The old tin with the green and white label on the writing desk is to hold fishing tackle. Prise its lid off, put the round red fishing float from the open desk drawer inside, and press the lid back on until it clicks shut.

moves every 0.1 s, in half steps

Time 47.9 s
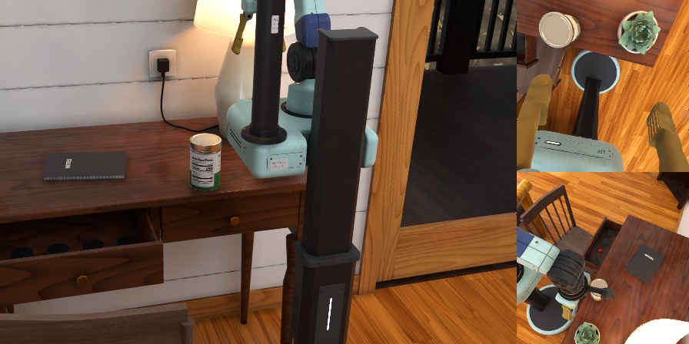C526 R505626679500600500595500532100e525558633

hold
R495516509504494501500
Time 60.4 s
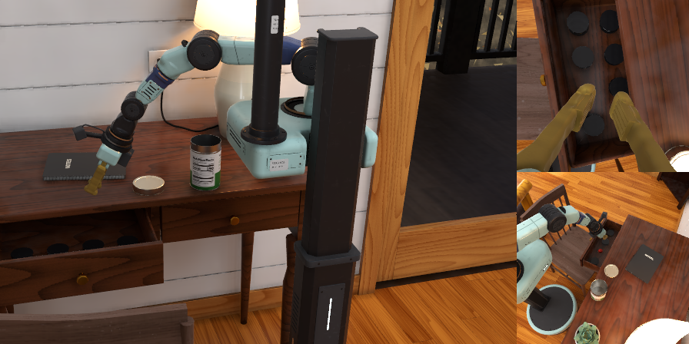C526 R412695623456590503506499600018e477609619

R495502488498496499500
hold
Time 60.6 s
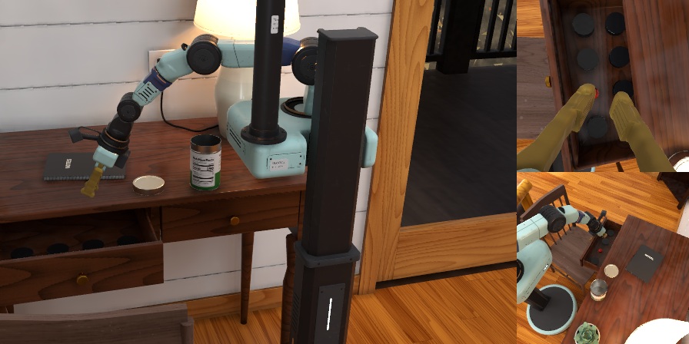C526 R411695621457590502504499600018e477610618

hold
hold
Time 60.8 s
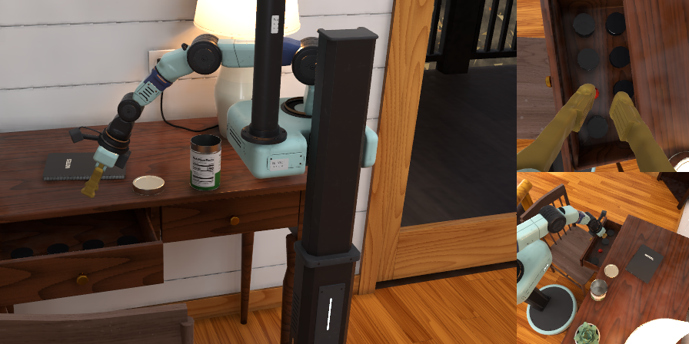C526 R411695621456590502504500600018e477610619

R500502500
R500512500e500512500
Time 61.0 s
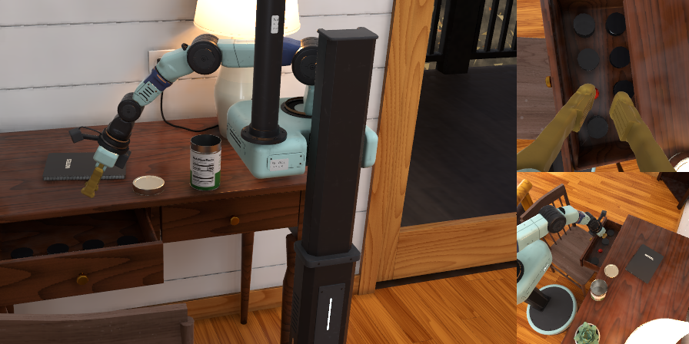C526 R411695621456590502504500600018e477610619

R500526500e500526500
R500538500e500540500
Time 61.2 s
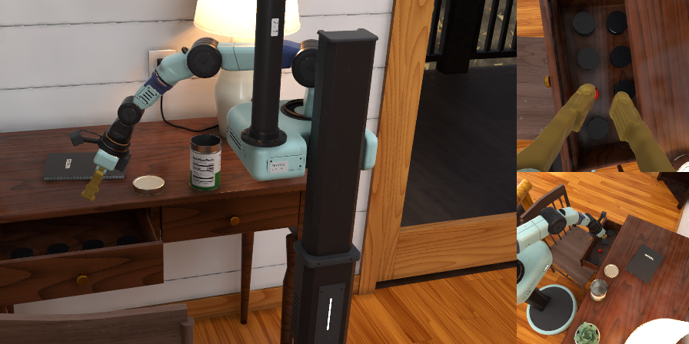C526 R411698621456590502504500600018e477613619

R500546500e500546500
R500548500e500548500
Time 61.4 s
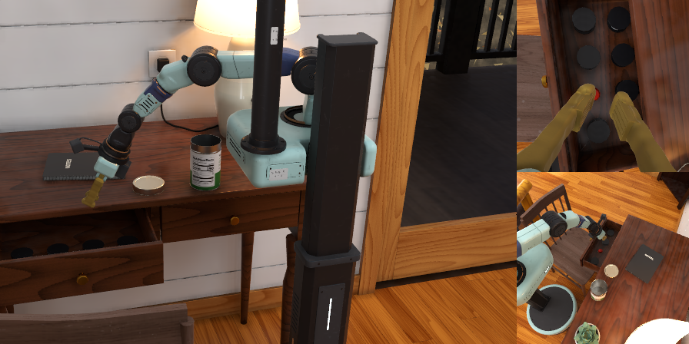C526 R411701621456590502504500600018e477618619

R500546500e500546500
R500546500e500546500
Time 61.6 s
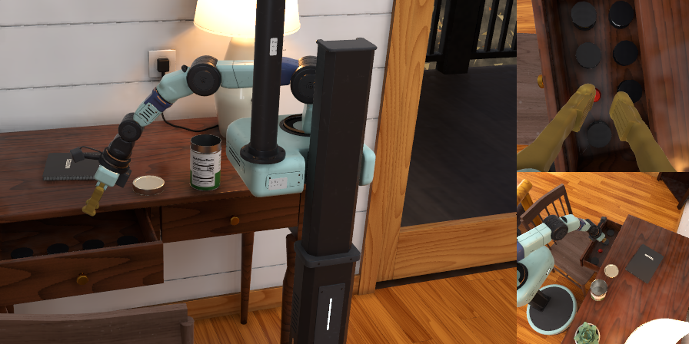C526 R411708621456590502504500600018e477623619

R500546500e501546503
R500548500e500548500
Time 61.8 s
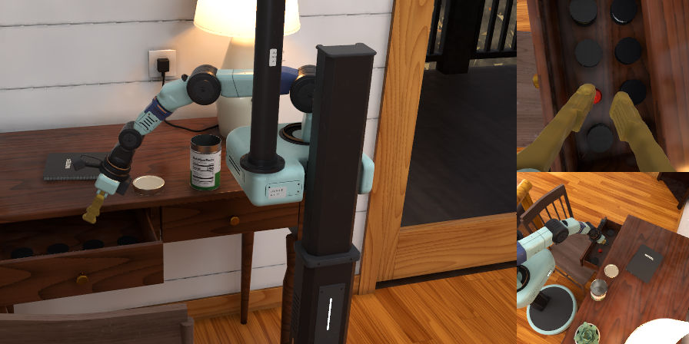C526 R411712621456590502504500600018e477628619

R500544500e500544500
R500546500e500546500
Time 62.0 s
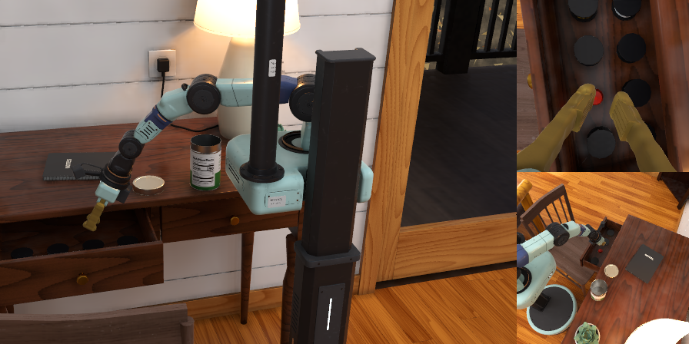C526 R411718621456590502504500600018e477633619

R500546500e500546500
R502546501e500544500
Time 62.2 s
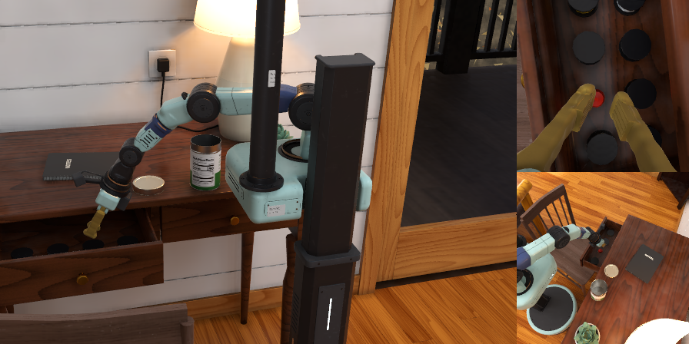C526 R411723621456590502504500600018e477638619

R502540501e499540502
R500528500e500528500
